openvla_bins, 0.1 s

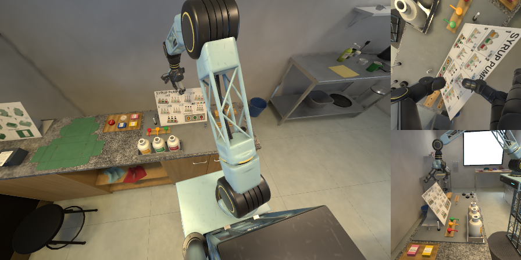R -125 -283 939, 1 58 82, -58 -67 47, 33, tips 0 -33 158, 30 125 157, 0 23 160, -30 124 157. Base. Camera 940, 0 -58 -81

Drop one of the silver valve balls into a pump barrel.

142 119 133 128 125 125 46 128 129 128 128 128 128 128 128 128 128 128 128 128 128 128
